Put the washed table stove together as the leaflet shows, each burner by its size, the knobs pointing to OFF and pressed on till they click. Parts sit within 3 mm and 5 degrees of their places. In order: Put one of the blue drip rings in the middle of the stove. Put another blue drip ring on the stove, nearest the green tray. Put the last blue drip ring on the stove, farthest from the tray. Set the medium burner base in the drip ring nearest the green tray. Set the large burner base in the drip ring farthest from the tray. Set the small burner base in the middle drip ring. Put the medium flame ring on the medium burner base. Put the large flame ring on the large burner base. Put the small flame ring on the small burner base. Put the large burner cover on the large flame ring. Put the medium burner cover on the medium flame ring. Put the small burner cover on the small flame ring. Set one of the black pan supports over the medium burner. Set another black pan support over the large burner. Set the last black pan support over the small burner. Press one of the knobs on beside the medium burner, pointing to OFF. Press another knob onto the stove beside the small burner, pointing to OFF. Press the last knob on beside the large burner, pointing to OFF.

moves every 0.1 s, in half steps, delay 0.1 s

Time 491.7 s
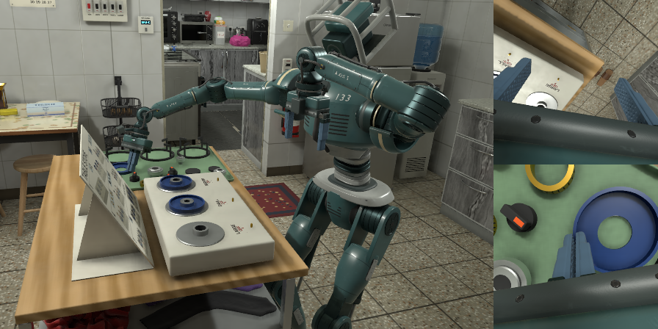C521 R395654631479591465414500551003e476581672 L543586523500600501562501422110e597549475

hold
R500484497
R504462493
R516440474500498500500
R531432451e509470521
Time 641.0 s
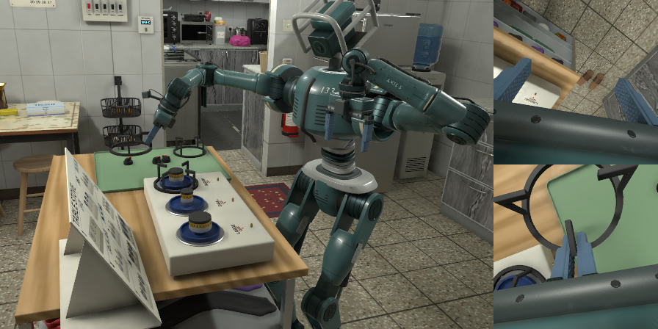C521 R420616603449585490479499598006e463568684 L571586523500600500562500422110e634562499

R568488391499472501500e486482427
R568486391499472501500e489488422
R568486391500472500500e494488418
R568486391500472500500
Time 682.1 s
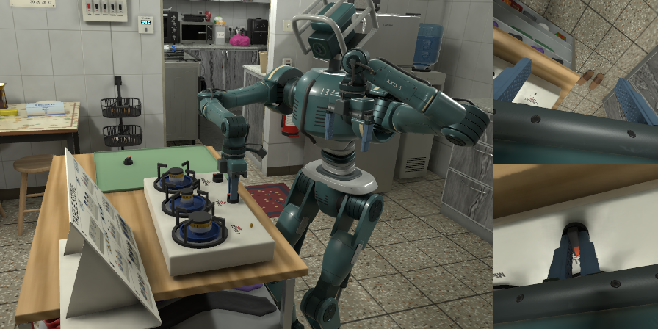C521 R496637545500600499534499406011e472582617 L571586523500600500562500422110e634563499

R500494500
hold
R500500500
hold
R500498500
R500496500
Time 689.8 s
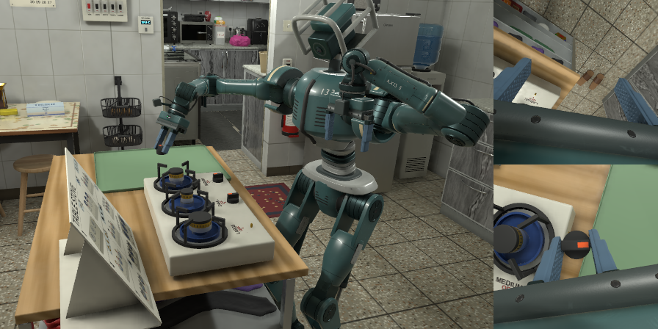C521 R434620594465585461424499565035e465581690 L571586523500600500562500422110e634563499

R580488402500462500500
R582490400500462500500e481496416
R583490402500462500500
R582488403500462500500
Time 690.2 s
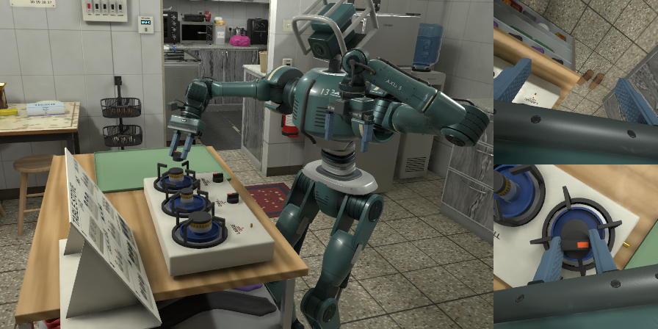C521 R452617572478585452409499541035e460581673 L571586523500600500562500422110e633563499

R583488402499462499500
R583492402499462499500
R583496402499460499500
R582500403500462500500
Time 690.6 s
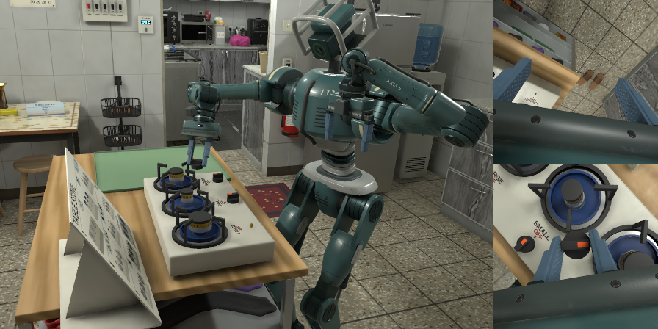C521 R470615551493585448401499513035e459581652 L571586523500600500562500422110e633563499

R582502406500462500500
R583508405499462499500
R582516406497462500500
R577530410499464501500
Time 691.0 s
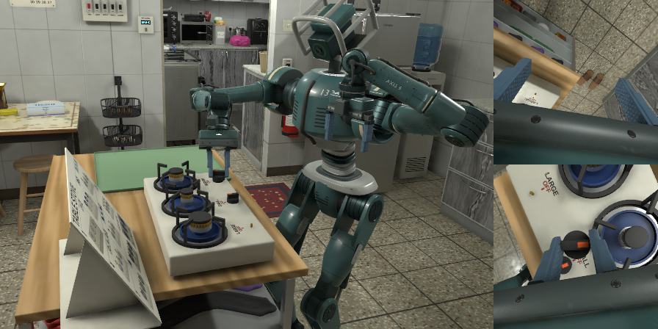C521 R488616530508586449401500484035e465582630 L571586523500600500562500422110e633563499

R573540417500464500500
R555552436499468499500
R536560460499474499500
R516552482497484500500
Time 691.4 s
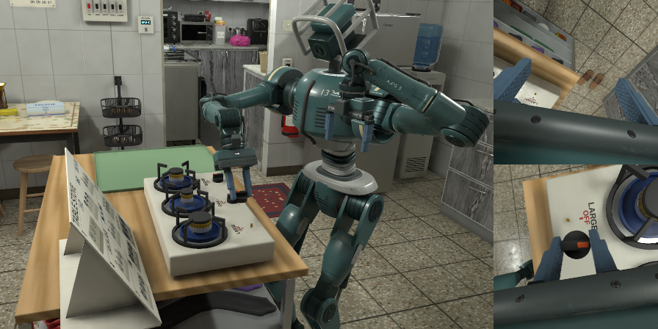C521 R504624513522586453409500458035e477586612 L571586523500600500562500422110e633563499

R506540494499492501500
R499522499500496500500
R500508500
hold
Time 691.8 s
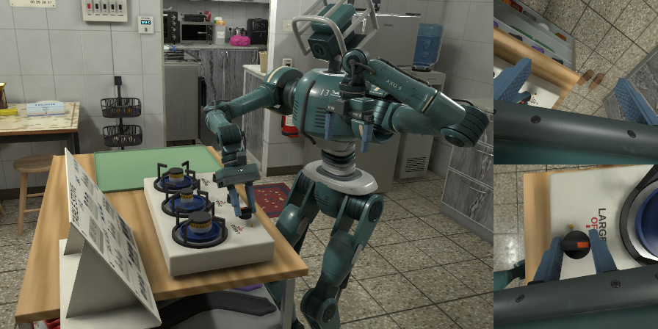C521 R506633510526585454413499450035e480591609 L571586523500600500562500422110e633563499

hold
hold
R502500496
R504500493
R506500492500502500500
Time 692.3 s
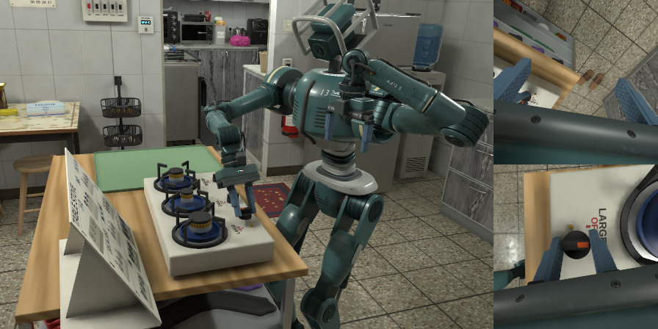C521 R506633510526585455413500450035e480591609 L571586523500600500562500422110e633563499

R507500493
R507500493
R506500492499500501500
R507500490
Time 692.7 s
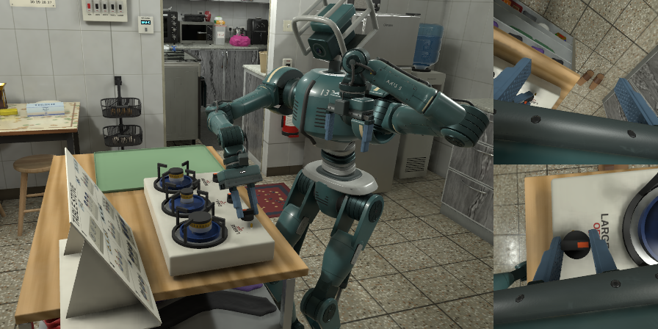C521 R508633508525585454413500451035e481591607 L571586523500600500562500422110e633563499

R507500490500502500500
R506500492
R506500492
R506500492
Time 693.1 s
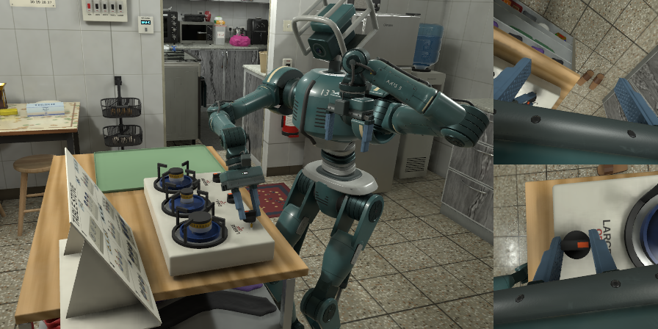C521 R509633506525585454412499452035e483591606 L571586523500600500562500422110e633563499

R507500493
R506504494
R503508497
R500512500
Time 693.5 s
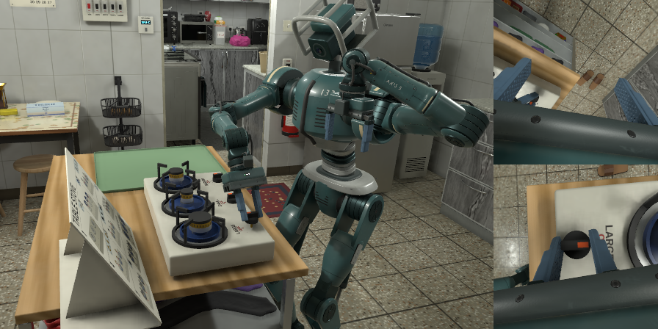C521 R511633505525585454412499452035e485590604 L571586523500600500562500422110e633563499

R499512501
R499510501
R500510500
hold
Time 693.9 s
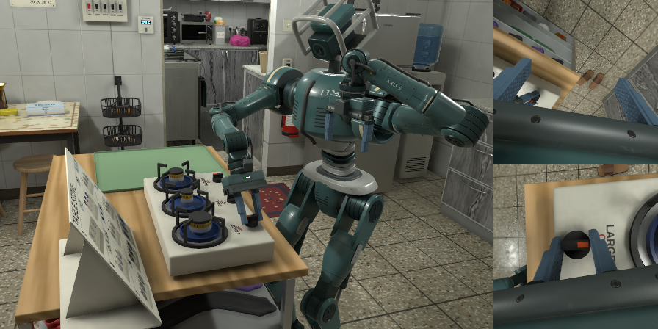C521 R511636505525585454412499452035e485592604 L571586523500600500562500422110e633563499

hold
R500500500
hold
R500502500
R500508500
R500514500
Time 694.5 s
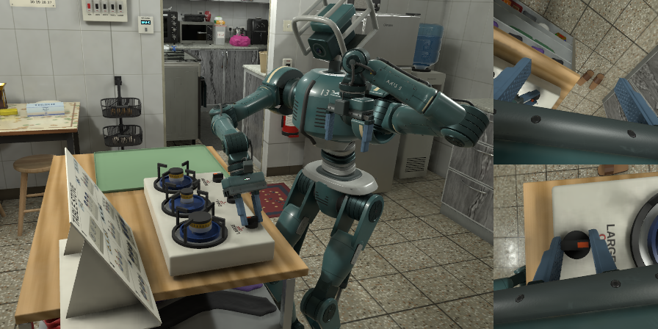C521 R511637505525585454412499452035e485592604 L571586523500600500562500422110e633563499

R500516500
R500522500
hold
R499522501
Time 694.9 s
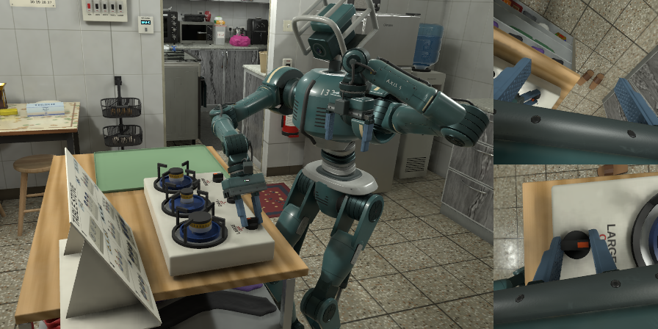C521 R511637504525585453412499452035e485593605 L571586523500600500562500422110e633563499

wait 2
R500514500
R500508500
R499500501
R499496501
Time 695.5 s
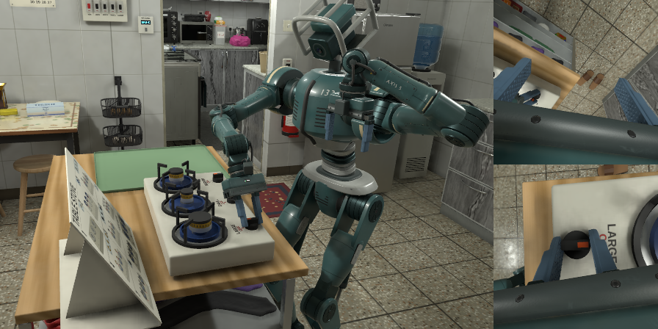C521 R511638505525585453413499452035e485593605 L571586523500600500562500422110e633563499

R499494501
hold
hold
R500500500500500500500
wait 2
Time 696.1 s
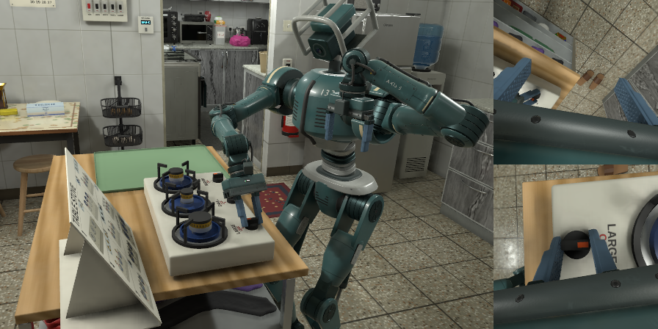C521 R511638505525585453413499452035e485593605 L571586523500600500562500422110e633563499

hold
R500498500500500500514
R499494501
R499494501
hold
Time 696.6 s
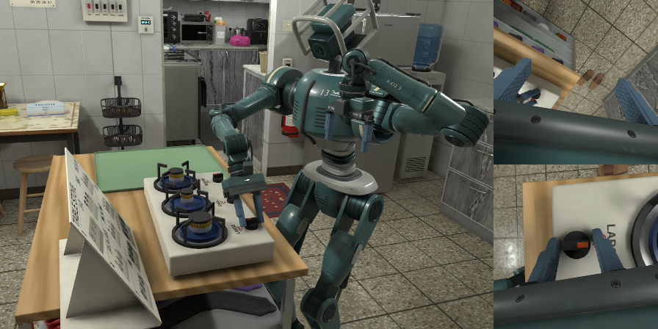C521 R511637505525585453413499452048e485592605 L571586523500600500562500422110e633563499

R500500500
R501498499
hold
R500498500
hold
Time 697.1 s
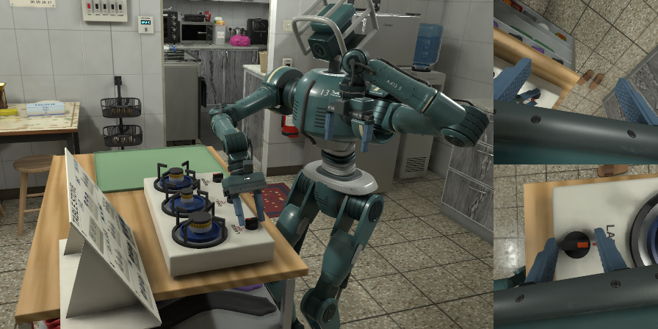C521 R511636504525585453413499452049e485592605 L571586523500600500562500422110e633563499

hold
R500482500501502501500
R498462504501502501503
R498442521506500503500
R495434544510500505512
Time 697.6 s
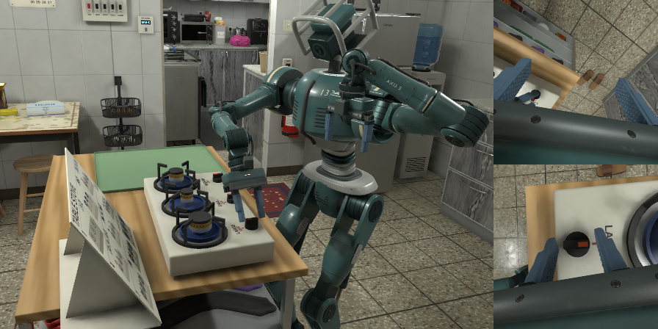C521 R511632505524585454412499452052e484590605 L571586523500600500562500422110e633563499

R493428568513500505500
R488428586514500506517
R486430599515500507500
R486434601515500507508
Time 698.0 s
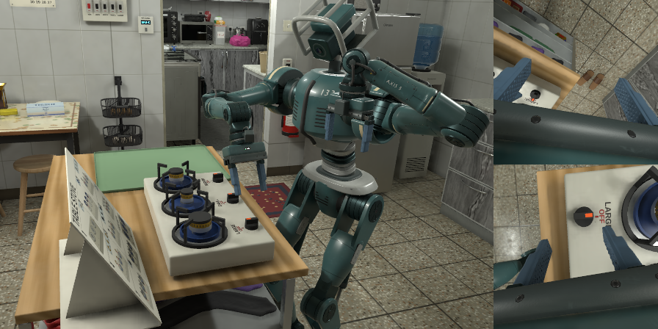C521 R509617518520590461412499452072e476580611 L571586523500600500562500422110e633563499

R487438600515498505500
R487442600515498505500
R488452589514500506500
R491464575513500505500
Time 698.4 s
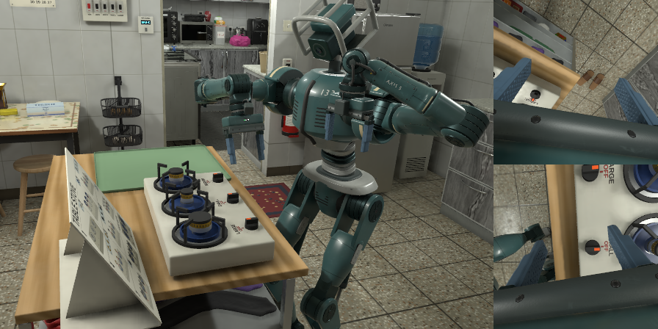C521 R506604540516594470412499452080e468572623 L571586523500600500562500422110e633563499

R494480555508500503500
R496492540507500502500
R496506525
R497512517504500502500
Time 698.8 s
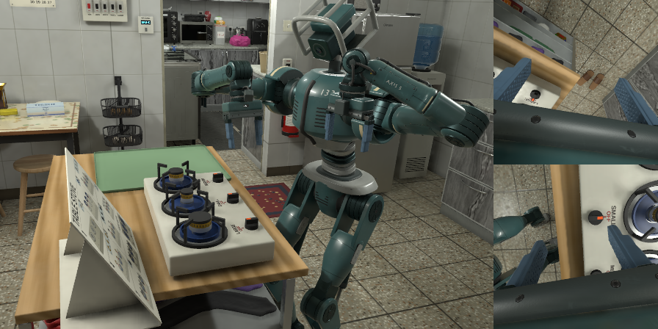C521 R504598553513596476412500452080e465568630 L571586523500600500562500422110e633563499

R500510508
R500504503
hold
hold
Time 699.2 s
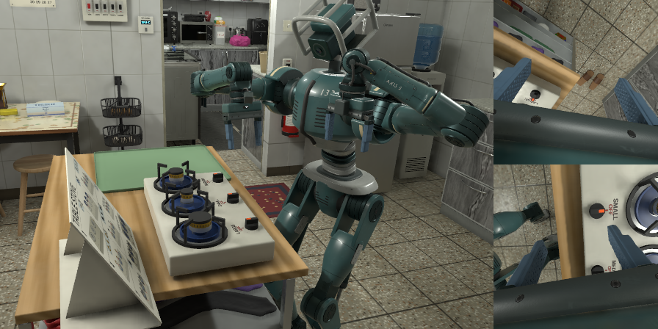C521 R504600555512597477412500452080e464569632 L571586523500600500562500422110e633563499

hold
B500503494
B500508485
B500514473
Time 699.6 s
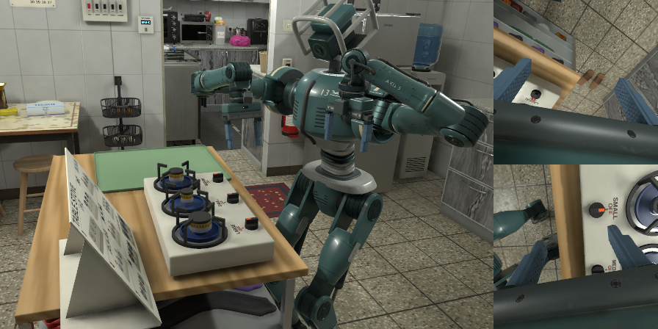C521 R504600555512597477412500453080e465569632 L570586523500600500561500421110e633563498

B501519463
B501523453
B502527445
B502531438
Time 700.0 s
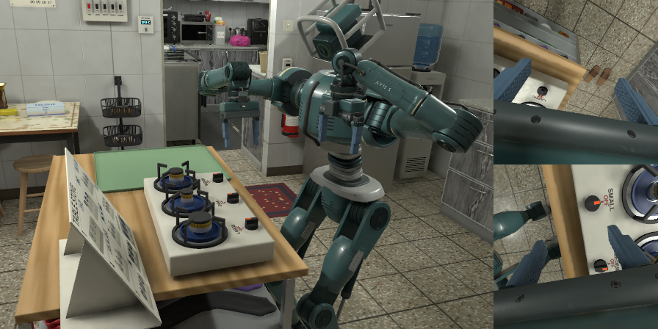C521 R501600558509597476407500464080e471569638 L563586518500600500551500414110e624563488

B502534433
B502535429
B503535428
B503536428
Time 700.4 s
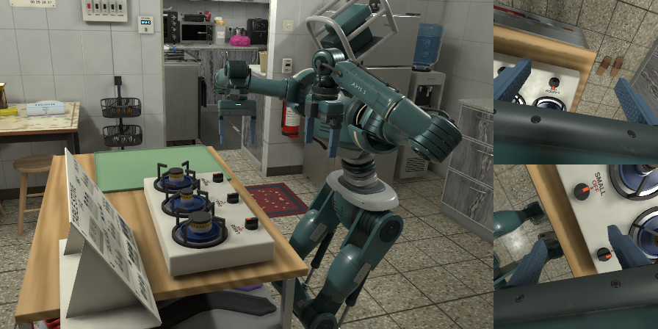C521 R497600564504597475401500484080e484569648 L550586511500600500533500405110e604563470

B503535429
B502533434
B502530439
B501527446
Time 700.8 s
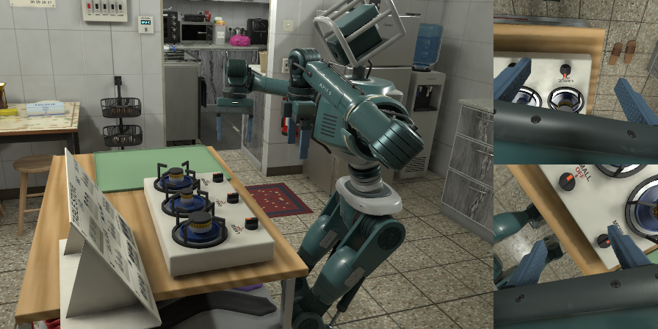C521 R495600570499597474400500505080e499569656 L535586508500600500512500401110e579563456

B501523454
B501519463
B501513473
B500508484
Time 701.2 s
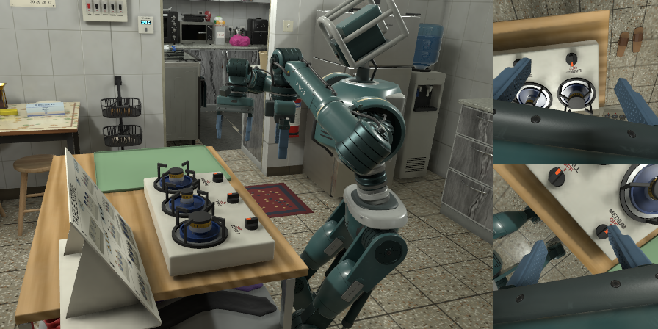C521 R494600574495597475402500518080e510569658 L525586507500600500499500400110e560563450

hold
hold
hold
hold
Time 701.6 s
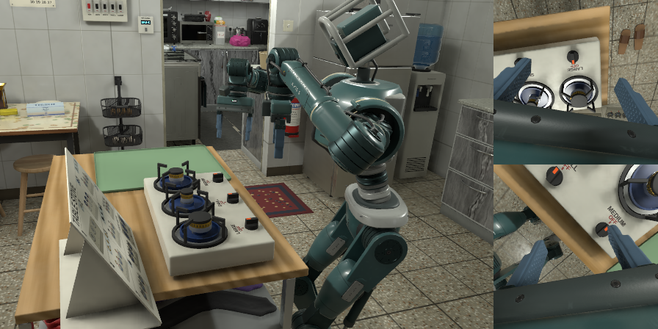C521 R494600575495597475402500520080e513569659 L524586507500600500497500400110e557563449

hold
L488506481497504503500
L473510462491510505500
L456518439486518511500
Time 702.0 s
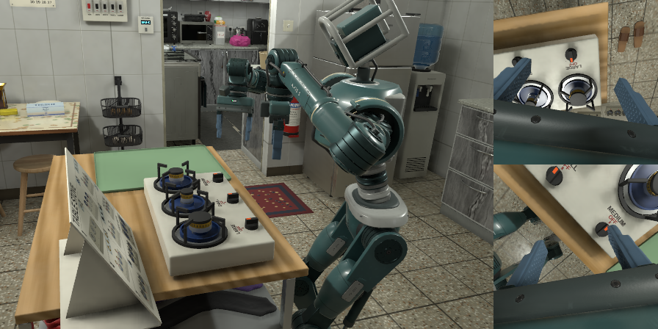C521 R494600575495597475402500520080e513569659 L522587505499600499495498400110e557564448

L444522424481524515500
L434524411477528516500
L429526405475530518500
L428528400474532519500
